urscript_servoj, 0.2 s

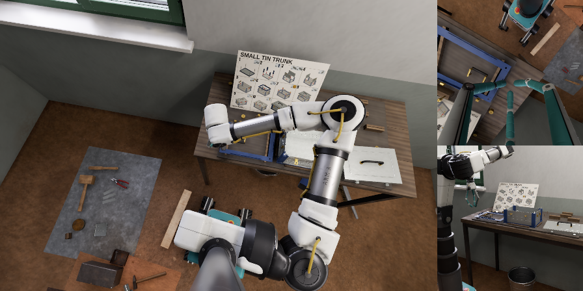R joints 109 6 -111 121 89 -66 18, 410 132 118, 11 2 -99, -9 100 1, 21, tips 0 -17 199, 15 8 200, -14 9 199. Torso joints 401. Base. Camera 43 14 1050, 34 11 -93, 29 -96 0
servoj([1.8988, 0.1104, -1.9397, 2.1168, 1.5541, -1.1535, 0.3171])
rq_move(225)
set_thumb([0.000, -0.017, 0.199])
set_index([0.015, 0.008, 0.200])
set_middle([-0.014, 0.009, 0.199])
set_torso([0.401])
set_base([0.000, 0.000, 0.0000])

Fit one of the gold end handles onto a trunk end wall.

servoj([1.8960, 0.2335, -2.0190, 2.1829, 1.4369, -1.1315, 0.2889])
rq_move(224)
set_thumb([0.000, -0.017, 0.200])
set_base([0.000, 0.000, -0.0001])
